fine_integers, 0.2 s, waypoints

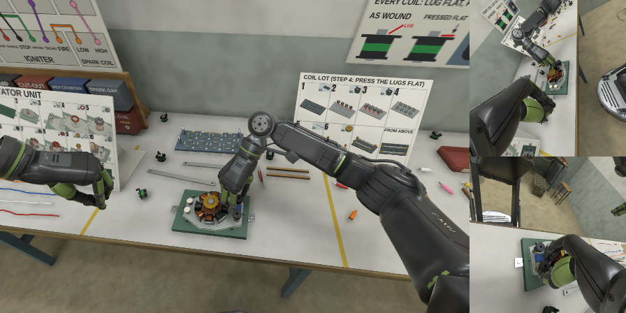R 430 -49 865, 0 1 -100, -67 75 0, 30, tips 15 24 124, 24 69 126, 6 69 126, -10 40 66, -21 39 59. L 360 247 1005, -1 0 -100, -35 93 0, 0, tips 16 -46 123, 24 -50 126, 6 -47 124, -10 -42 58, -22 -41 53. Base. Head -6 46. Camera 103 -6 1377, 69 -7 -72, -10 -100 0
42990,-4918,86541,-11173,29290,89,3027,1493,2390,12432,2377,6903,12551,618,6931,12582,-1022,3965,6603,-2105,3934,5939,35997,24724,100523,5656,-30848,-55,0,1556,-4619,12273,2373,-5034,12570,613,-4726,12419,-974,-4213,5756,-2181,-4101,5273,0,0,0,-988,7992

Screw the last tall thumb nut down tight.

43058,-4971,86486,-11964,28982,90,2046,1493,2890,12432,2377,6403,12551,618,6331,12482,-1039,3974,6629,-2155,3939,5876,35982,24716,100545,5656,-30846,-34,0,1646,-5211,12059,2250,-4559,12337,603,-4537,12303,-977,-4219,5725,-2153,-4101,5284,-2,-1,0,-988,8009
